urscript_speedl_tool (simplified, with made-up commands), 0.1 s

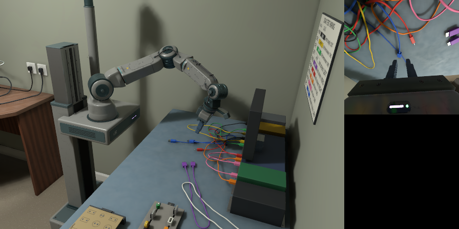R 148 618 1150, -30 94 15, -42 1 -91, 24. Base. Camera 710, 1 43 90, 100 -3 0

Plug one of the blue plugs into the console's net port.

speedl(in_tool([-0.039, -0.019, 0.122, 0.11, -0.07, 0.28]), a=5)
rq_move(200)
set_base([0.000, 0.000, 0.00])
